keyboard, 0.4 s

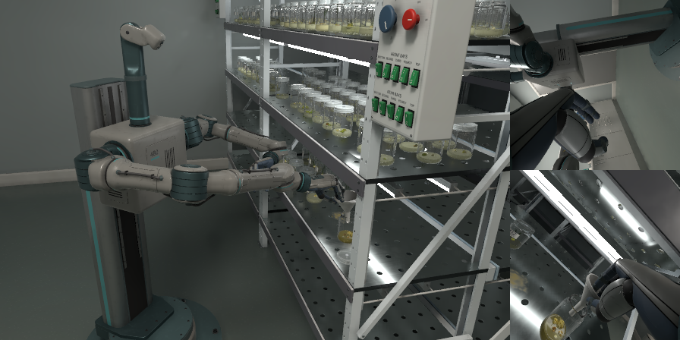R 269 575 1217, 56 83 8, 79 -56 27, 0, tips 15 40 122, 20 58 121, 3 51 123, -12 54 120, -28 53 107. L 20 603 1373, 16 48 -86, 94 18 28, 34, tips 15 -23 122, 21 -72 123, 4 -73 123, -13 -72 120, -28 -74 108. Camera 729, 0 36 93, 100 0 0

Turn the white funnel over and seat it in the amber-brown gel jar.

R> d11 f24 w3 k2 j7
